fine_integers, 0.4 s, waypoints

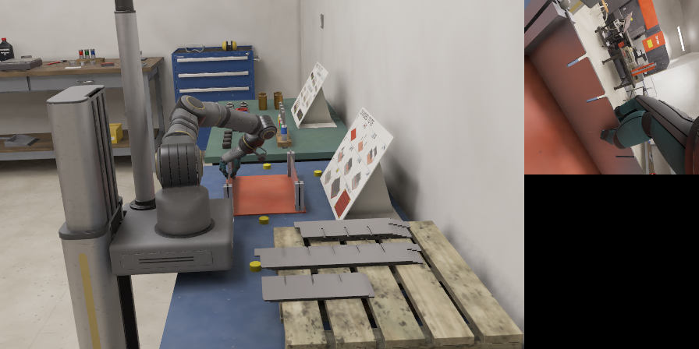R 162 500 855, -10 33 -94, -100 -4 9, 0, tips 12 33 104, 20 45 105, 5 44 105. Base. Camera 220 -1253 1444, 3 95 -32, 100 -4 -3
16174,50013,85469,-21012,20539,4519,0,1229,3349,10395,1962,4491,10496,505,4448,10505,0,0,0

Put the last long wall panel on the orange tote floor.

16111,50026,85194,-21001,20528,4516,432,1221,3017,10420,1980,4831,10493,519,4791,10524,9,0,0
